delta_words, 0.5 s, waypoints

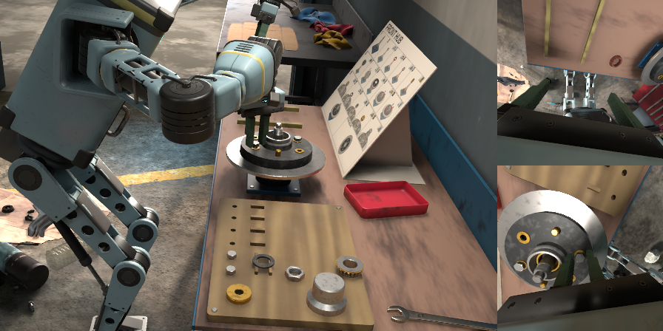R 57 547 1231, 0 100 0, -85 0 -53, 24. L 57 444 1700, -24 93 -28, 6 -27 -96, 110. Base. Camera 654, 3 45 89, 100 -7 0

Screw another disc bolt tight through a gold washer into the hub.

R right 0 ccw 61 L near 1 B500500500
